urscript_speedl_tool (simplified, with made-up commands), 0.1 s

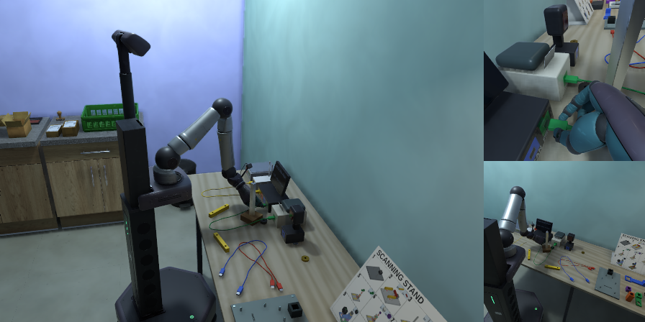R 127 1057 1707, 65 75 12, 23 -4 -97, 4, tips 15 34 124, 16 60 126, 7 46 63, -10 43 55, -22 42 51. Base. Camera 1096, 1 43 90, 100 -2 0

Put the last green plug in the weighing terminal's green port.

speedl(in_tool([0.018, -0.013, 0.011, 0.00, 0.00, 0.00]), a=5)
rq_move(255)
set_thumb([0.004, 0.021, -0.016])
set_index([0.005, -0.020, -0.020])
set_middle([0.000, 0.000, 0.000])
set_ring([0.000, 0.000, 0.000])
set_little([0.000, 0.000, 0.000])
set_base([0.000, 0.000, 0.00])
